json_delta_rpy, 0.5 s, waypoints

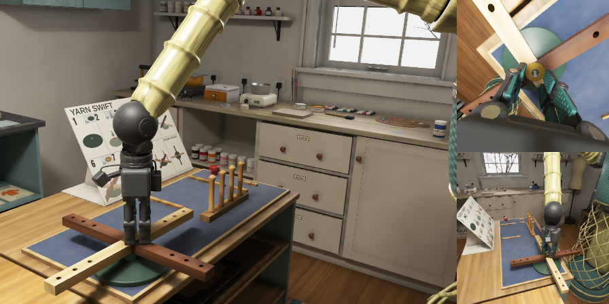R 771 97 94, 0 0 -100, 40 -92 0, 34. Base. Camera 376 867 525, 25 -93 -28, -96 -27 4

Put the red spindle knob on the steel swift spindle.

{"arm": {"position": {"x": 0.1, "y": 0.0, "z": -0.4}, "rotation": {"roll": 0.2, "pitch": 0.0, "yaw": -0.3}, "grip": 0.41}}
